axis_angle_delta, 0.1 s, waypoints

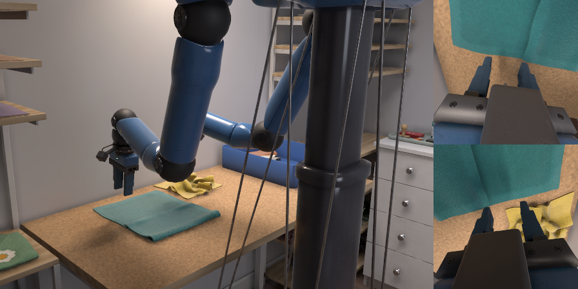R 543 -69 114, 10 1 -99, 99 2 10, 47. L 540 143 114, 11 0 -99, -99 -1 -11, 46. Base. Camera -632 842 615, 70 -66 -26, -68 -73 1

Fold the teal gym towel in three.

right position: 4.2 0.1 3.0; rotation: -0.02 -1.00 0.00 3.1; gripper: 4.4
left position: 4.2 0.1 3.0; rotation: 0.03 -1.00 -0.01 3.1
base: 0.0 0.0 0.0
